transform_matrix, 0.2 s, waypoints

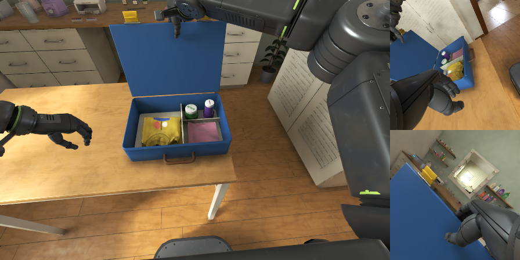R 699 16 333, 39 11 -92, 88 25 40, 23, tips 13 22 105, 18 58 106, 4 57 106, -11 57 102, -23 58 91. L 403 295 162, 0 0 -100, -48 88 0, 16, tips 13 -25 104, 18 -53 105, 4 -54 105, -10 -54 102, -23 -56 92. Base. Camera 129 -4 542, 62 -5 -79, -8 -100 0
right matrix: -0.270 0.882 0.385 0.699 0.963 0.248 0.106 0.016 -0.002 0.400 -0.917 0.333; gripper: 0.023; thumb: 0.013 0.022 0.105; index: 0.018 0.058 0.106; middle: 0.004 0.057 0.106; ring: -0.011 0.057 0.102; little: -0.023 0.058 0.091
left matrix: -0.876 -0.483 -0.003 0.403 -0.483 0.876 0.002 0.295 0.002 0.004 -1.000 0.162; gripper: 0.016; thumb: 0.013 -0.025 0.104; index: 0.018 -0.053 0.105; middle: 0.004 -0.054 0.105; ring: -0.010 -0.054 0.102; little: -0.023 -0.056 0.092
base: 0.000 0.000 0.000

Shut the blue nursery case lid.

right matrix: -0.287 0.875 0.391 0.681 0.958 0.261 0.119 0.016 0.002 0.409 -0.913 0.335; gripper: 0.024; thumb: 0.012 0.022 0.105; little: -0.023 0.059 0.091
left matrix: -0.876 -0.483 -0.003 0.403 -0.483 0.876 0.003 0.295 0.001 0.004 -1.000 0.162; gripper: 0.015; middle: 0.004 -0.053 0.105; ring: -0.011 -0.054 0.102
